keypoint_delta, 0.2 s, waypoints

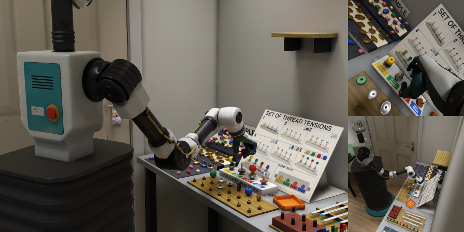R 262 529 1658, 0 100 0, 66 0 75, 21, tips 17 21 106, 17 72 108, 7 43 74, -10 40 66, -21 39 59. Base. Camera 617, 0 20 98, 100 1 0

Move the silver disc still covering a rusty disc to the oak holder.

R504515510497500499507500501t500500500i500500500m500500500r500501500l499500499 B500500500
